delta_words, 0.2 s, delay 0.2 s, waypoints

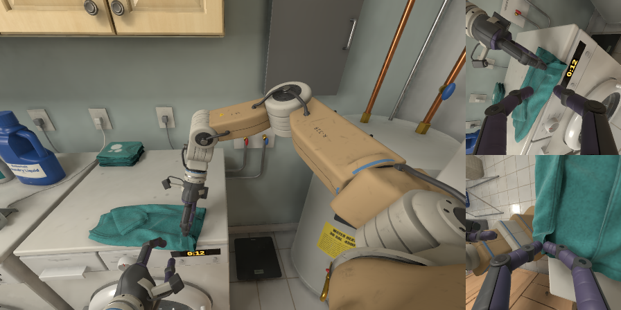R -131 461 339, -18 89 -42, 4 43 90, 0, tips 0 -9 144, 0 7 144. L -154 425 247, 5 48 88, 42 79 -45, 30, tips 0 23 146, 0 -23 147. Base. Head -45 31. Camera 499, 0 52 85, 100 0 0

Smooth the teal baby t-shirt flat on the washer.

R right 12 up 1 away 4 tipaway 1 cw 2 tipright 1t500515493i500479488 L right 1 down 1 open 1t500499500i500500500 B500500500
